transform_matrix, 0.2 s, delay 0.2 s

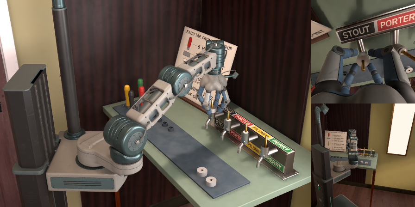R 505 290 132, 0 0 -100, -45 -89 0, 45, tips 0 -32 158, 31 0 157, 0 32 157, -32 0 157. Base. Camera 382 -1356 1011, -6 88 -46, 100 6 -2
matrix: 0.892 -0.452 0.002 0.505 -0.452 -0.892 -0.001 0.290 0.002 0.000 -1.000 0.132; gripper: 0.045; thumb: 0.000 -0.032 0.158; index: 0.031 0.000 0.157; middle: 0.000 0.032 0.157; ring: -0.032 0.000 0.157
base: 0.000 0.000 0.000

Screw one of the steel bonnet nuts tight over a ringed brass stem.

matrix: 0.891 -0.454 0.002 0.505 -0.454 -0.891 -0.001 0.290 0.002 0.000 -1.000 0.132; gripper: 0.036; thumb: 0.000 -0.027 0.157; index: 0.027 0.000 0.157; middle: 0.000 0.028 0.157; ring: -0.030 0.000 0.157
